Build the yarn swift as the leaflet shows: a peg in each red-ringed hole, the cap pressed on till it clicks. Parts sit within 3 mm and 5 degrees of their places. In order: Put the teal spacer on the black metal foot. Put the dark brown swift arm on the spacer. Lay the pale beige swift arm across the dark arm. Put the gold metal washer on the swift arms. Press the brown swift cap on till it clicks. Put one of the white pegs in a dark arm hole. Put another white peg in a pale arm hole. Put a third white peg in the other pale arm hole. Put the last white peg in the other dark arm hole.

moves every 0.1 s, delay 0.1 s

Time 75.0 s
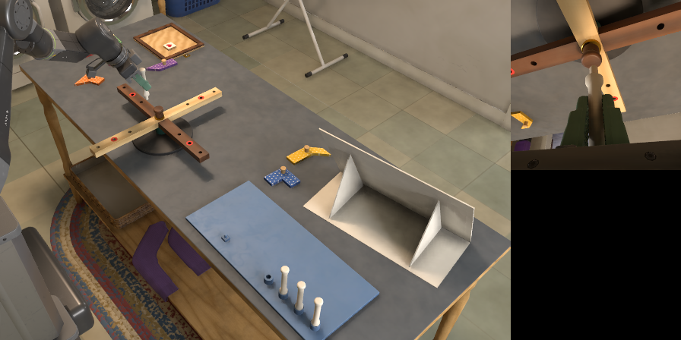C544 R424730591544587524451501587013e375630505

R470503545501489500500
R472510542501491500500
R475518536500492500500
R484525523500494500500
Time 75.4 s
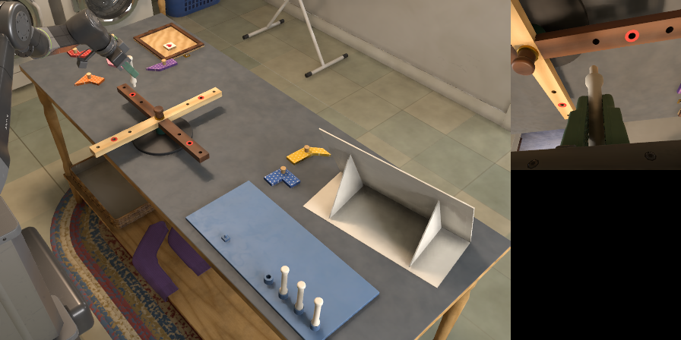C544 R411734611540587530439500579013e370644514

R493525510
R499515501501499500500
R500504499
hold
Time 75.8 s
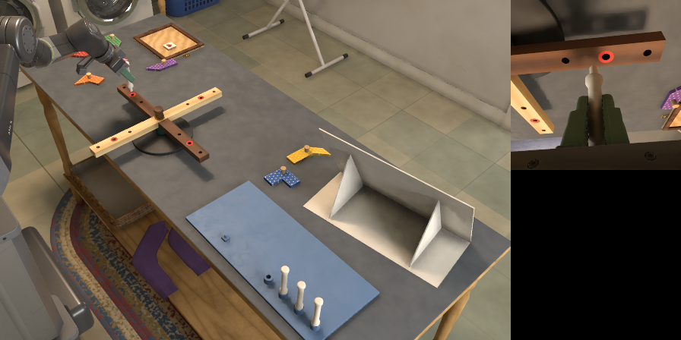C544 R408742616539587532436500577013e369649517

hold
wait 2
R500498497
R501498497
hold
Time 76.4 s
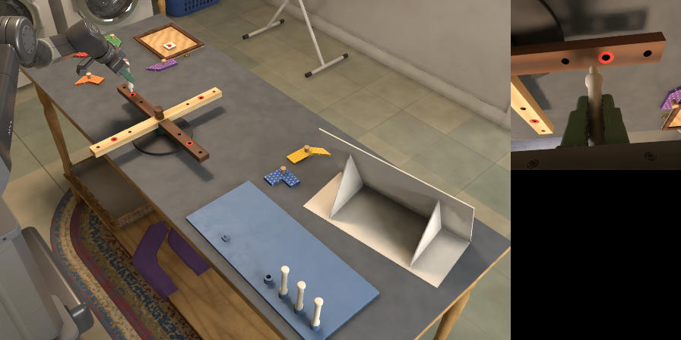C544 R408742615538587532436500577013e369649517

hold
R500499498
hold
R499500502
R497504511
